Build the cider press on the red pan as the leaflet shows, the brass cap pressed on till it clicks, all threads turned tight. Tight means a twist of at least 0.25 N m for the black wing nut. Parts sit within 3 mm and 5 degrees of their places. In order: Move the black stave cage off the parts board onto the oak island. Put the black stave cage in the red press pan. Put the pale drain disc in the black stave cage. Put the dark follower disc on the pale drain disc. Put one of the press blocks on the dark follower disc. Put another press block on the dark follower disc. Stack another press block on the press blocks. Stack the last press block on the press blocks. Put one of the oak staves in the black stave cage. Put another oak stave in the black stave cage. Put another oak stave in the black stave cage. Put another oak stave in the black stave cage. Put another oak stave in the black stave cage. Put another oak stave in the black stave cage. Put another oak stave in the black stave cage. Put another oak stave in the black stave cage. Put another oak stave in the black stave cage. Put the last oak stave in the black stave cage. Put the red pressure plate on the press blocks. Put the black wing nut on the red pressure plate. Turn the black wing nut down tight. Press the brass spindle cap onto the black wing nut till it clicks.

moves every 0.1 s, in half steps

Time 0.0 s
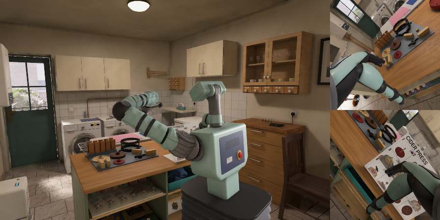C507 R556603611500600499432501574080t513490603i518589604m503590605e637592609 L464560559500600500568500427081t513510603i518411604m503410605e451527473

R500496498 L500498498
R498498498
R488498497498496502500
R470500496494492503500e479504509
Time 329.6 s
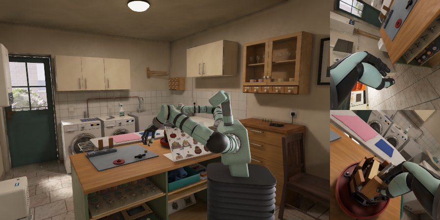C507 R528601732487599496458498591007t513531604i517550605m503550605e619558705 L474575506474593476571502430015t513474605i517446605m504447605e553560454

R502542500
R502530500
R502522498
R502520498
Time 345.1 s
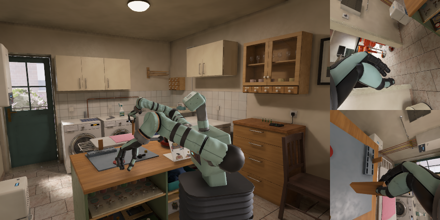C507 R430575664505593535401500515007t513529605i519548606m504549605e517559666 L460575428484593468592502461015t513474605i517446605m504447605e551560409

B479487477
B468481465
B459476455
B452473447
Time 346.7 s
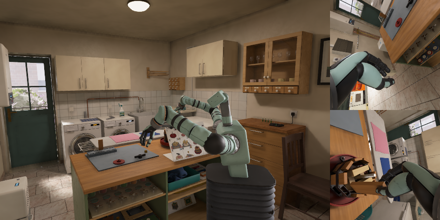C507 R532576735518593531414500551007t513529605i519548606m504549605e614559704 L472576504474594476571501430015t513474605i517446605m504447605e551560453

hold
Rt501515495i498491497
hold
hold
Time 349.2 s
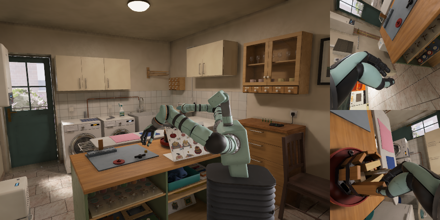C507 R534594737518593532412500548007t513529605i517549606m504549605e620556703 L473575505474593476571502430015t513474605i517446605m504447605e552560453

R502516500498500500500
R502536502t500514495
R502546502498500500500
R502548502
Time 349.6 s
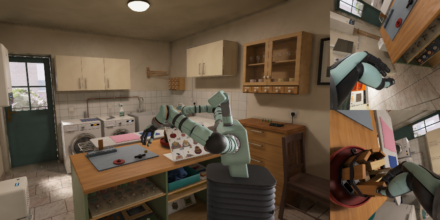C507 R534601737519593531412501548007t513529605i517549606m504549605e620557703 L473575505474593476571502430015t513474605i517446605m504447605e552560453

R502540500
R502530498
R502522498
R504520499
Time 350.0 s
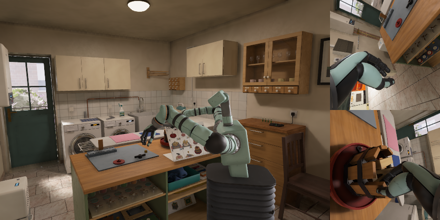C507 R534610738519593531412501548007t512529605i517549606m504549605e619558703 L473575505474593476571502430015t513474605i517446605m504447605e552560453

R502520498
R502518498
R502510498
hold
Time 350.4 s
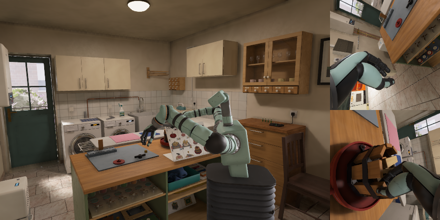C507 R534614737518593531412501548007t512529605i517549606m504549605e619558704 L473575505474593476571502430015t513474605i517446605m504447605e552560453

hold
Rt501511496i500493497m500497498
R502498500t500504499i500498499m500499499
Rt500499500i500501500m500501500
Rt500499500i500501500m500501500
Rt500498500i500502500m500502500
Rt500498500i500502500m500503500
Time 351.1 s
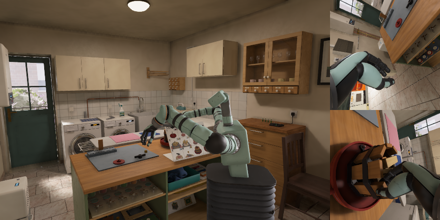C507 R534614737519593531412501548011t512527605i517551606m503551605e619559704 L473575505474593476571502430015t513474605i517446605m504447605e552560453

Rt500496500i500504500m500504500
Rt500498500m500501500
Ri500501500
hold
R502492498t501501500
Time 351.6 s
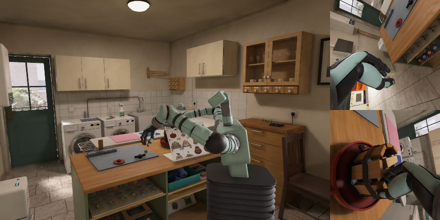C507 R534614737519593531412501548016t512525605i517554606m503553605e619559704 L473575505474593476571502430015t513474605i517446605m504447605e552560453

R502468498
R508446503500502502500i501499499
R532450520498512504500
R562468540498522504500
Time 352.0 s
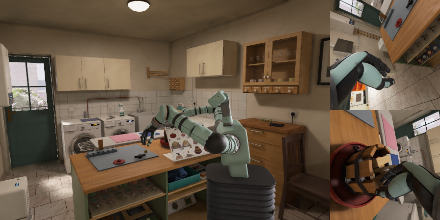C507 R537606739519594529414501552014t513525605i518553605m503553605e622555702 L473575505474593476571502430015t513474605i517446605m504447605e552560453

R578484552497530506500
R586492557497534508500
R587496559497534506500
R587498559497534506500e522482483
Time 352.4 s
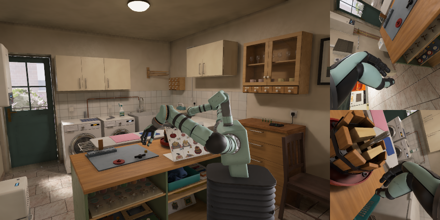C507 R555604752520595522429498571014t513525605i518553605m503553605e629546696 L473575505474593476571502430015t513474605i517446605m504447605e552560453

R586498557497534506500
R586496557497534506500
R589496560499534506500
R587498559499534506500
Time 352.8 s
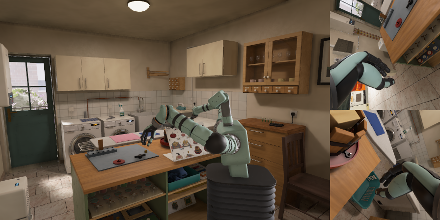C507 R574605765520597515450497587014t513525605i518553605m503553605e633543693 L473575505474593476571502430015t513474605i517446605m504447605e551560453

R587498559497534506500
R588498557497534506500
R588498557499534506500
R587498559499534506500
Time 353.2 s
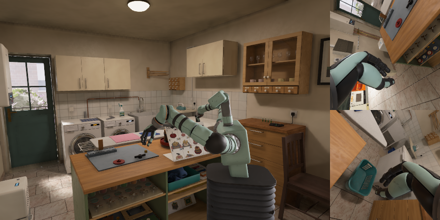C507 R593605778518598508475497597014t513525605i518553605m503553605e633544693 L473575505474593476571502430015t513474605i517446605m504447605e551560453

R588498557497534506500
R586498557497534506500
R586498557499534506500
R582498555500532504500
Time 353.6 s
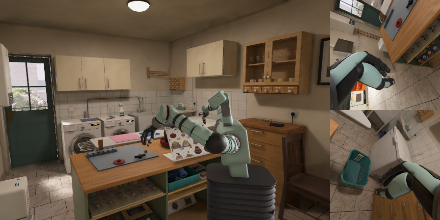C507 R612605791513599501501499600014t513526605i518553605m503553605e630550698 L473575505474593476571502430015t513474605i517446605m504447605e551560453

R567498545500526504500
R548498532500520502500
R526498515
R508498503
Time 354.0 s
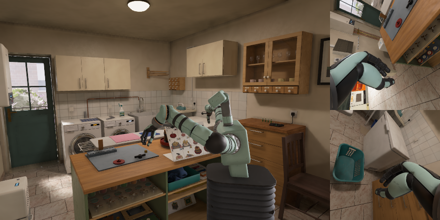C507 R623605798511599498516500599014t513526605i518553605m503553605e625559703 L473575505474593476571502430015t513474605i517446605m504447605e551560453

R502496498
hold
B500500501
B506503508
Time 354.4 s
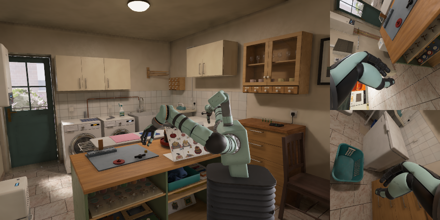C507 R622605798512599498515500599014t513526605i518553605m503553605e625559703 L473575505474593476571502430015t513474605i517446605m504447605e552560453

B516509520
R493494495500502500500 B526515534
B536521547
B544527557
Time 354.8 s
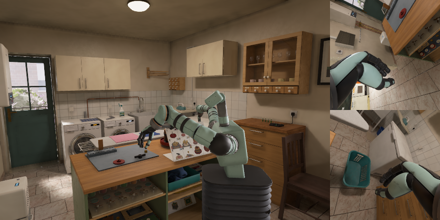C507 R589605794511599499506500600014t513526605i518553605m503553605e600558699 L470574487476593473578502437015t513474605i517446605m504447605e552560443

B548531564
B551532568
B552532570
B550532568
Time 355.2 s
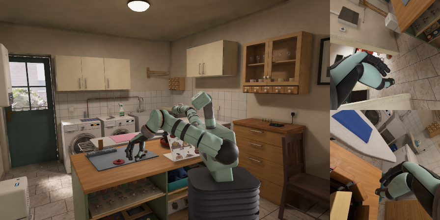C507 R518605773512599502486500599014t513526605i518553605m503553605e550559683 L465575448483593469589501455015t513474605i517446605m504447605e555560423

B546529561
B540524553
B531519542
B522513528
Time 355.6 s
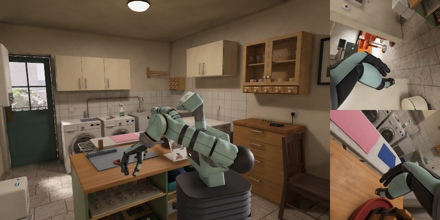C507 R467605746512599504470500595014t513526605i518553605m503553605e513559663 L467576417488594467595501470015t513474605i517446605m504447605e562560407

B511506514
B506501506
B513498508
B526496515
